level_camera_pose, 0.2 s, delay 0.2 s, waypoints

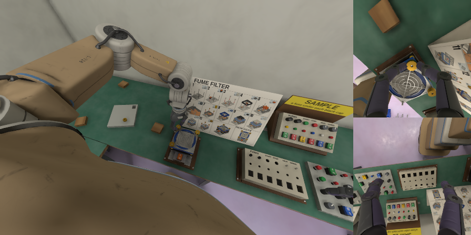R 440 332 -19, 0 100 0, -88 0 47, 126, tips 0 -74 146, 0 74 147. L 9 545 324, -1 100 0, 76 1 65, 18, tips 0 17 146, 0 -17 147. Base. Head 28 55. Camera 643, 0 82 57, 100 0 0
R610583245500600500412500547126t500500500i500500500 L502636331499600500576501565018t500500500i500500500 B500500500 E500500

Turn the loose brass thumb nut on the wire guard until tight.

L502636331500600500576500565031t500508500i500493500 E497497
